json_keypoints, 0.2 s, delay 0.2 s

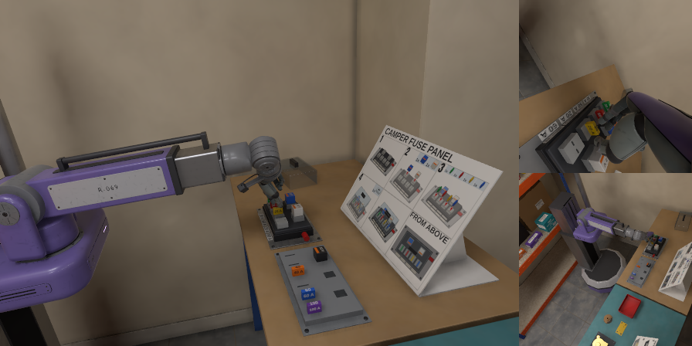R 652 28 100, 38 5 -92, -11 99 0, 20, tips 14 31 122, 23 67 123, 6 64 123, -9 30 74, -17 31 65. Base. Camera 440 -820 530, 18 92 -36, 97 -23 -9
{"arm": {"points": [606.3, 22.2, 210.4, 654.2, 8.1, 99.5, 649.7, 47.6, 99.6], "thumb": [14.4, 30.6, 122.0], "index": [23.4, 66.7, 123.4], "middle": [6.1, 64.0, 122.8], "ring": [-8.5, 30.2, 74.3], "little": [-17.5, 31.0, 65.3]}, "base": [0.0, 0.0, 0.000]}

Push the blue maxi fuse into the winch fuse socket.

{"arm": {"points": [598.0, -61.5, 229.3, 645.0, -78.0, 118.4, 642.8, -38.9, 118.6], "thumb": [14.1, 31.5, 121.3], "index": [23.4, 64.5, 123.2], "middle": [6.3, 64.0, 123.0], "ring": [-8.5, 31.2, 77.4], "little": [-17.6, 32.5, 69.6]}, "base": [-0.2, 0.1, 0.000]}
